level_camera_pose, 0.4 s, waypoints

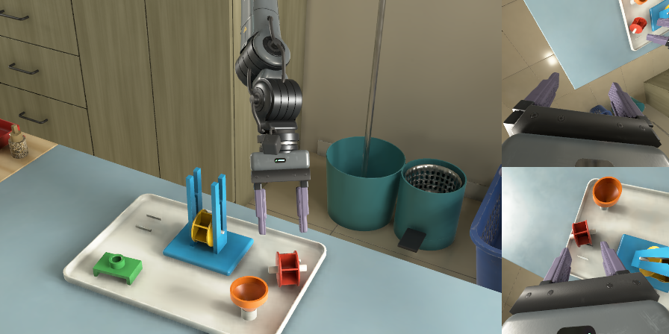R 53 704 897, 5 83 -56, -100 3 -4, 56. L 364 506 709, -25 96 8, -43 -18 89, 94. Camera 786, 0 55 84, 100 0 0
R513676474505583444400503496056 L591627427475596508457482589094

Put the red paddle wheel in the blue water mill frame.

R514687471506583444400501491056
